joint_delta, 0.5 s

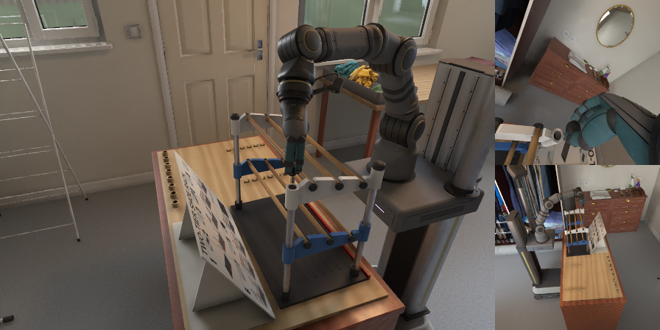R joints -21 25 -4 61 28 67 -47, 526 238 401, 0 0 -100, 50 86 0, 18, tips 13 25 104, 19 54 103, 4 57 102. Torso joints 588. Base. Camera 759 690 704, -25 -82 -51, -95 31 -2

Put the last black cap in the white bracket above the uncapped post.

R502481509597511429465485t500512497i500495499m500494498 B500500500
